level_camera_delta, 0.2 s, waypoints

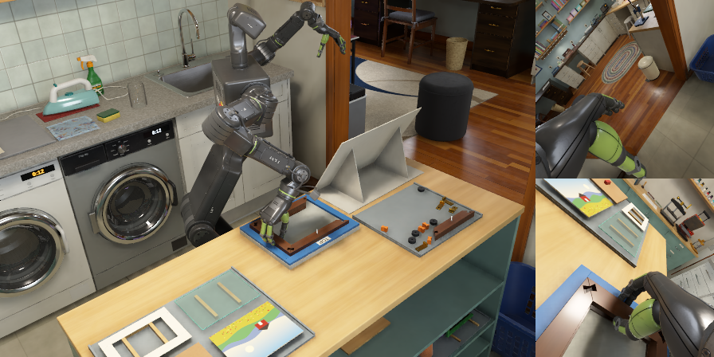R -31 1016 1360, -2 100 2, -78 -1 -62, 25, tips 16 27 124, 24 67 126, 6 67 125, -10 43 56, -22 41 51. L 245 730 2342, 0 100 0, -97 0 -26, 96, tips 15 12 123, 21 -106 124, 4 -106 125, -13 -107 122, -28 -104 102. Base. Camera 1061, -3 50 86, 100 6 0

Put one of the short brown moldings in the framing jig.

R500500500500500500499t500499500i500501500m500501500r500500500l501499501 L500500500 B500500500
